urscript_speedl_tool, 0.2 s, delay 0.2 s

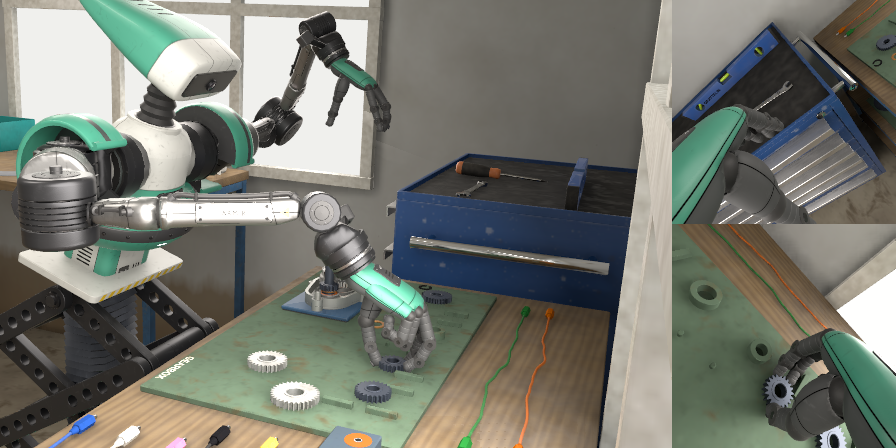R 94 399 935, 0 100 0, 99 0 -13, 27, tips 15 26 124, 24 69 125, 6 68 125, -10 41 57, -22 41 52. L 49 156 1608, 0 100 0, -92 0 39, 96, tips 15 12 123, 21 -106 124, 4 -106 125, -13 -107 122, -28 -104 102. Base. Camera 422, 1 23 97, 100 -5 0

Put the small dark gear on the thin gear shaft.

speedl(in_tool([0.010, -0.005, -0.066, 0.00, 0.00, 0.04]), a=5) # right
rq_move(222) # right
set_thumb([0.000, 0.000, 0.000]) # right
set_index([0.000, 0.000, 0.000]) # right
set_middle([0.000, 0.000, 0.000]) # right
set_ring([0.000, 0.000, 0.000]) # right
set_little([0.000, 0.000, 0.000]) # right
speedl(in_tool([0.000, 0.000, 0.000, 0.00, 0.00, 0.00]), a=5) # left
rq_move(0) # left
set_thumb([0.000, 0.000, 0.000]) # left
set_index([0.000, 0.000, 0.000]) # left
set_middle([0.000, 0.000, 0.000]) # left
set_ring([0.000, 0.000, 0.000]) # left
set_little([0.000, 0.000, 0.000]) # left
set_base([0.000, 0.000, 0.00])
